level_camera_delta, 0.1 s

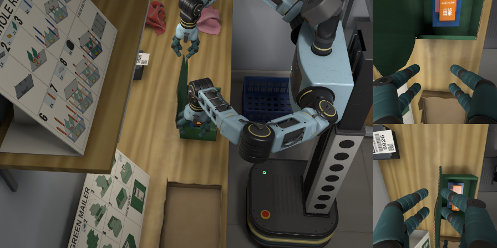R -45 1166 1289, -14 99 2, 98 14 -13, 19, tips 19 -18 131, 19 17 131, -19 18 131, -19 -18 131. L -19 1281 995, -15 99 2, 98 15 -12, 49, tips 19 33 131, 19 -33 131, -19 -33 131, -19 33 131. Base. Camera 2235, -3 78 62, 100 3 0

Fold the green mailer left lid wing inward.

R494517453499499498501t500501500i500500500m500500500r500500500 L460502474500500502501t500501500i500500500m500500500r500500500 B500500500
